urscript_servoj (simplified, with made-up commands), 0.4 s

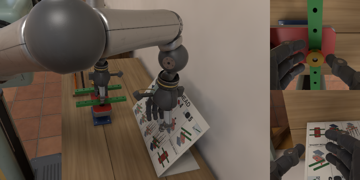R joints 134 52 -134 105 -76 23 46, 505 -357 288, -1 1 -100, 0 100 1, 34, tips 0 -26 145, 23 25 147, 0 26 147, -23 25 147. L joints 119 -3 -121 117 -49 13 -69, 369 -39 167, -1 0 -100, -9 -100 0, 35, tips 0 27 145, 23 -24 146, 0 -25 147, -23 -24 146. Torso joints 741. Base. Camera 259 -762 746, 28 76 -59, 95 -30 8
right: servoj([2.3451, 0.9041, -2.3403, 1.8406, -1.3323, 0.4076, 0.8074])
right: rq_move(186)
right: set_thumb([0.000, -0.026, 0.145])
right: set_index([0.023, 0.025, 0.147])
right: set_middle([0.000, 0.026, 0.147])
right: set_ring([-0.023, 0.025, 0.147])
left: servoj([2.0760, -0.0467, -2.1102, 2.0375, -0.8576, 0.2239, -1.2112])
left: rq_move(185)
left: set_thumb([0.000, 0.027, 0.145])
left: set_index([0.023, -0.024, 0.146])
left: set_middle([0.000, -0.025, 0.147])
left: set_ring([-0.023, -0.024, 0.146])
set_torso([0.741])
set_base([0.000, 0.000, 0.0000])

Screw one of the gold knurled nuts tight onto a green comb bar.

right: servoj([2.3459, 0.9041, -2.3403, 1.8404, -1.3331, 0.4083, 0.8069])
right: set_index([0.023, 0.026, 0.147])
right: set_ring([-0.023, 0.024, 0.147])
left: servoj([1.9787, 0.0018, -2.0170, 2.0287, -1.0003, 0.1796, -0.2817])
left: set_index([0.023, -0.025, 0.146])
left: set_middle([0.000, -0.025, 0.146])
left: set_ring([-0.023, -0.025, 0.146])
set_base([0.000, 0.000, 0.0002])
